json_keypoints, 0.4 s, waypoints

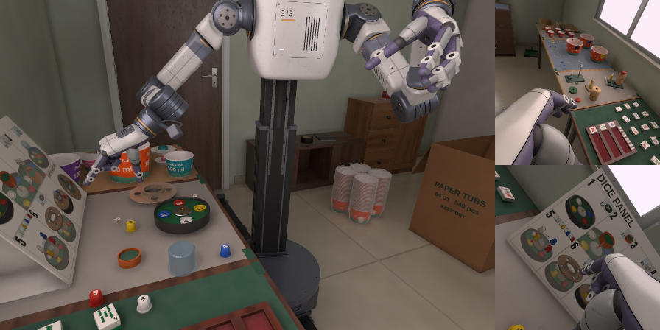R 416 -513 907, -8 -25 -96, 48 -86 19, 72, tips 15 -12 123, 15 106 124, 6 44 74, -10 40 66, -21 39 60. L 625 17 1184, 11 -73 -67, -98 -19 5, 96, tips 15 12 123, 21 -106 124, 4 -106 125, -13 -107 122, -28 -104 102. Base. Camera 1078 -285 1200, -92 13 -36, 13 99 3
{"right": {"points": [425.7, -482.1, 1022.6, 393.8, -473.1, 898.5, 437.5, -552.1, 915.5], "thumb": [15.1, -12.3, 123.0], "index": [15.4, 105.5, 123.8], "middle": [5.7, 43.6, 74.2], "ring": [-9.7, 40.4, 66.3], "little": [-21.1, 39.0, 60.0]}, "left": {"points": [611.9, 104.8, 1265.3, 568.0, 5.9, 1187.5, 681.6, 28.4, 1181.3], "thumb": [15.0, 12.0, 123.1], "index": [21.1, -105.6, 124.2], "middle": [4.0, -106.2, 125.3], "ring": [-12.6, -106.9, 121.5], "little": [-28.2, -104.4, 102.2]}, "base": [0.0, 0.0, 0.000]}

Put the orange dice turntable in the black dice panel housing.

{"right": {"points": [417.5, -457.5, 994.6, 438.3, -434.5, 870.0, 443.6, -524.2, 888.0], "thumb": [14.9, -12.0, 123.1], "index": [15.7, 105.6, 124.2], "middle": [5.7, 43.5, 74.0], "ring": [-9.8, 40.6, 66.2], "little": [-20.6, 39.0, 60.1]}, "left": {"points": [611.8, 105.1, 1264.7, 567.8, 6.2, 1187.0, 681.5, 28.6, 1180.7]}, "base": [-0.1, 0.0, 0.000]}
